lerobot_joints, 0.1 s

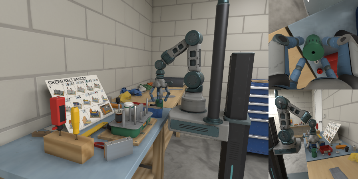R joints 81 -75 -4 138 0 46 -34, 334 -185 77, 0 1 -100, 87 49 0, 70, tips 0 -45 157, 44 0 158, 0 45 158, -45 0 158. Torso joints 576. Base. Camera -93 1059 370, 45 -88 -17, -89 -46 1
{"j1.pos": 80.7, "j2.pos": -75.3, "j3.pos": -4.0, "j4.pos": 138.1, "j5.pos": -0.5, "j6.pos": 46.1, "j7.pos": -34.3, "grip.pos": 44, "thumb_x.pos": 0.0, "thumb_y.pos": -44.8, "thumb_z.pos": 157.4, "index_x.pos": 44.4, "index_y.pos": 0.0, "index_z.pos": 157.7, "middle_x.pos": 0.0, "middle_y.pos": 44.7, "middle_z.pos": 157.8, "ring_x.pos": -44.7, "ring_y.pos": 0.0, "ring_z.pos": 157.6, "t1.pos": 576.1, "forward.pos": 0.0, "left.pos": 0.0, "turn_left.pos": 0.0}

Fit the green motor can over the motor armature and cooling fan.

{"j1.pos": 80.7, "j2.pos": -75.3, "j3.pos": -3.8, "j4.pos": 138.4, "j5.pos": -0.5, "j6.pos": 45.3, "j7.pos": -34.3, "grip.pos": 44, "thumb_x.pos": 0.0, "thumb_y.pos": -44.8, "thumb_z.pos": 157.3, "index_x.pos": 44.5, "index_y.pos": 0.0, "index_z.pos": 157.6, "middle_x.pos": 0.0, "middle_y.pos": 44.8, "middle_z.pos": 157.7, "ring_x.pos": -44.8, "ring_y.pos": 0.0, "ring_z.pos": 157.5, "t1.pos": 576.1, "forward.pos": 0.0, "left.pos": 0.0, "turn_left.pos": 0.0}
